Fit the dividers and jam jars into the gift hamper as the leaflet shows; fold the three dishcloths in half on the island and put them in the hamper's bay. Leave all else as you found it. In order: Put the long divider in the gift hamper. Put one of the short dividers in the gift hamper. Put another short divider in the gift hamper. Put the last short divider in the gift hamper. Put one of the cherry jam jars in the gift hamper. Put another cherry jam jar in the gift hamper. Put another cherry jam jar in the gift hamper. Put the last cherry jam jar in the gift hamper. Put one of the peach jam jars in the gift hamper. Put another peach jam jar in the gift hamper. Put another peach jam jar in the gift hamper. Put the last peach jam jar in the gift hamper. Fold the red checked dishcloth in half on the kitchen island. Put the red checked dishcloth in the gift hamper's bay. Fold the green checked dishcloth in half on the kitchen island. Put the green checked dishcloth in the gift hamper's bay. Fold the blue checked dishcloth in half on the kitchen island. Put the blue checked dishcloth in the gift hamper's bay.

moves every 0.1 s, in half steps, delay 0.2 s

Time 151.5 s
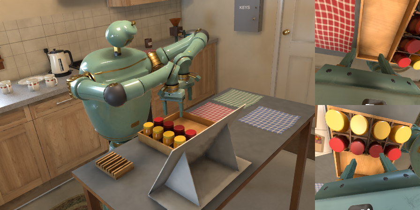C524 R506646538499600500406499534068e447596496 L521648577501600500424501435066e553573640

R525506504500466498500e521536519 L478506489
R525506504500466498500e521536521 L476504489500502500500
R525508502500466500500e522532525 L476504489
R525504502500466498500 L478504489498502500500
R525506504500466498500 L476506489
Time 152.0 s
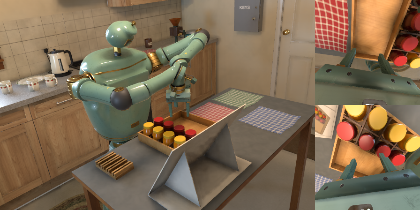C524 R513647538500600500400500502068e452602500 L516649574500600501423501436066e552571632

R525506502500466498500 L476506489500502500500
R525506502500466498500 L478504489500502500500
R525506502500466498500 L480504491
R525506504498466498500 L483504493
R525506504498466498500 L485504494
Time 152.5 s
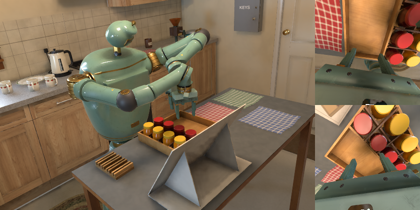C524 R521649538500600501405500468068e457606506 L510650571500600500422500438066e551570625

R525506502500466498500 L487502494500502500500
R523506503500466500500 L489502496
R517504504500474498500 L491502497
R511502504500482498500
hold
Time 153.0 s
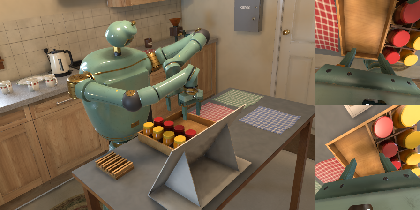C524 R528650538499600500418499443068e461609513 L507651569500600500421501438066e550569622

L496500501
hold
hold
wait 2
B500502501
B500509502
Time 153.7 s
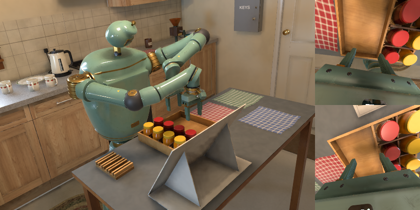C524 R529651539500600500421500439068e461610514 L507651569500600500421500438066e550569621

B500519504
B500529506
B499538508
B499545510
B499550511
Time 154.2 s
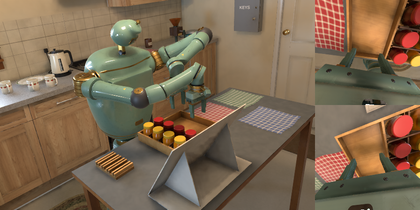C524 R540651551500600500422500437068e471610523 L518651581500600500423501437066e558569632

B498553512
B499555512
R509506495 B500553512
B500551511
B499546510
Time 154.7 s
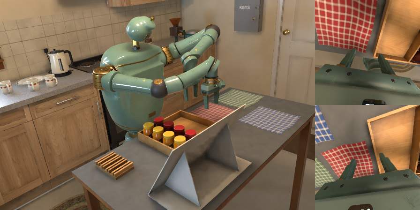C524 R561651573499600500425500434068e495610546 L537651602500600501425500433066e577570656

B499540509
B500531507
B500521504
B500510502
hold
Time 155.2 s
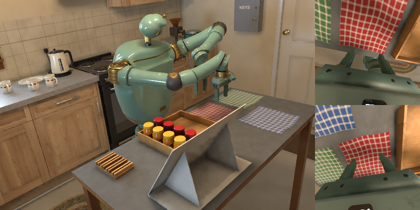C524 R575651591500600500427500432068e510610561 L550651619500600500427500431066e588570674

hold
hold
hold
hold
hold
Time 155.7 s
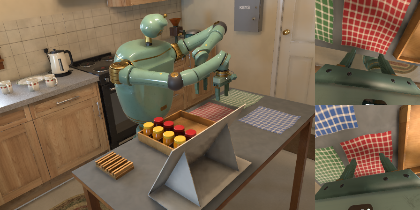C524 R575651591500600500427500432068e510610562 L550651620500600500427500431066e589570675

hold
hold
R500508500500500500482 L500510502500500500484
R500520500 L500522502
R500536500 L498538502
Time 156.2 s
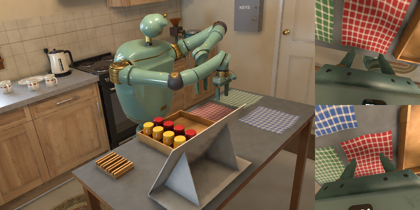C524 R575652591500600500427500432050e510611562 L550652619500600500427500431050e589571675

R500548502500498500500 L500548502500498500500
R502556502 L501556504
R502556500 L501558504
R500556500500498500500 L501558504
R500556502 L500556502498498500500
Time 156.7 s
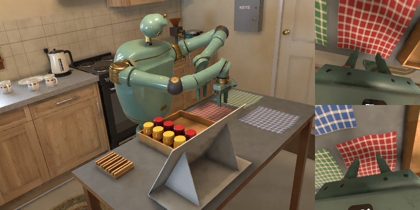C524 R575664591500600500427500431050e509619563 L550665620500600501428500431050e591579671

R502556502500498498500 L500556502
R502552502500498498500 L500552502
R500540500 L501542504
R500526500 L500528502
R500512500 L500514502
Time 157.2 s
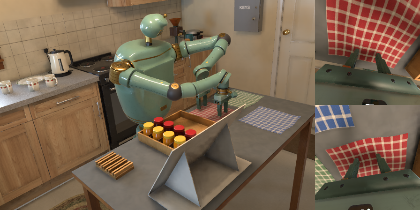C524 R576678591500600500429500430050e508626566 L551679621500600500428500430050e593589668

hold
hold
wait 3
R500498500 L500498498
hold
L500498498
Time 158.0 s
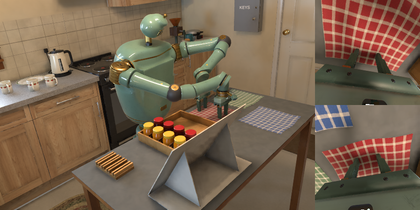C524 R576679591500600500429500430050e508627566 L551680621500600500429500430050e594590668

hold
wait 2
R500502500 L498502500
R500504500 L498504500
R498506500
R498506500 L500504502
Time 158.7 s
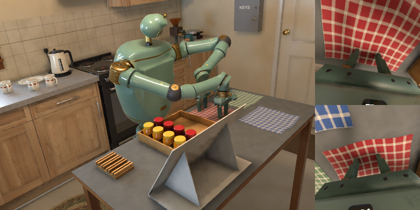C524 R576680591500600500429500430050e508627566 L551681620500600500429500430050e594591667

R498506500 L500504500
L500506500
R500506500
L500506502500498500500
R498506500500500500500 L500504502
